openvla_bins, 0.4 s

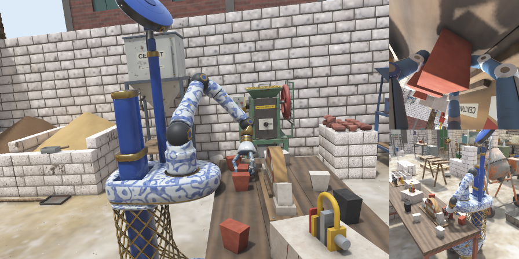R 256 205 1339, -6 94 -34, 96 -3 -27, 59, tips 0 -48 147, 27 16 148, -28 16 148. Base. Camera 524, -8 -98 -19

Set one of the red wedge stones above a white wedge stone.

128 128 128 128 128 128 45 128 145 124 114 117 119 142 118 119 128 128 128
